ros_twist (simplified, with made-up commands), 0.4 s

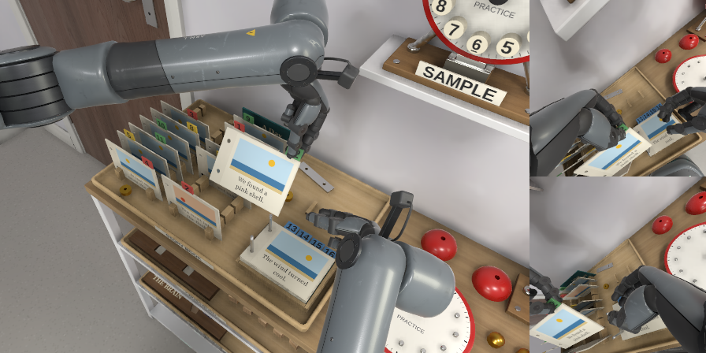R 614 -153 174, -8 95 -30, 73 -15 -66, 18, tips 16 30 123, 25 64 124, 6 64 125, -13 41 66. L 649 -63 247, -48 -6 -87, -87 -10 49, 0, tips 17 -40 123, 24 -53 124, 6 -52 124, -14 -42 56. Base. Camera 252 -340 727, 50 43 -75, 67 -74 2

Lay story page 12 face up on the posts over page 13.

right_twist: {linear: {x: 0.017, y: 0.087, z: 0.033}, angular: {x: 0.27, y: -0.47, z: 0.22}}
right_gripper: {position: 0.018}
right_thumb: {thumb_x: 0.000, thumb_y: 0.000, thumb_z: 0.000}
right_index: {index_x: 0.000, index_y: 0.000, index_z: 0.000}
right_middle: {middle_x: 0.000, middle_y: 0.000, middle_z: 0.000}
right_ring: {ring_x: 0.000, ring_y: 0.000, ring_z: 0.000}
left_twist: {linear: {x: 0.000, y: 0.000, z: 0.000}, angular: {x: 0.00, y: 0.00, z: 0.00}}
left_gripper: {position: 0.000}
left_thumb: {thumb_x: 0.000, thumb_y: 0.000, thumb_z: 0.000}
left_index: {index_x: 0.000, index_y: 0.000, index_z: 0.000}
left_middle: {middle_x: 0.000, middle_y: 0.000, middle_z: 0.000}
left_ring: {ring_x: 0.000, ring_y: 0.000, ring_z: 0.000}
cmd_vel: {linear: {x: 0.000, y: 0.000}, angular: {z: 0.000}}
